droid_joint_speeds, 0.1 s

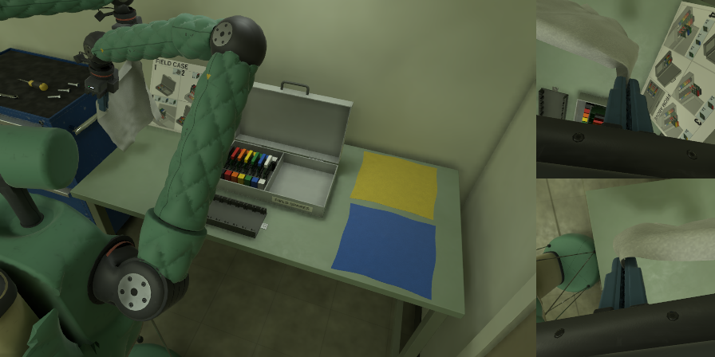R joints 140 11 -110 107 -39 58 162, 546 219 1182, -2 25 -97, 99 11 1, 2. L joints 143 37 -126 94 129 -89 139, 750 222 1264, 0 0 -100, 100 8 0, 2. Torso joints 563. Base. Camera -252 -603 1835, 70 22 -68, 33 -94 3

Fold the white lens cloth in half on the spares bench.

[0.13, -0.20, 0.01, -0.21, 0.09, 0.40, 0.02, 1.00, -0.06, 0.01, -0.04, -0.02, -0.03, 0.07, 0.15, 0.96, 0.000, 0.000, 0.000, 0.00]
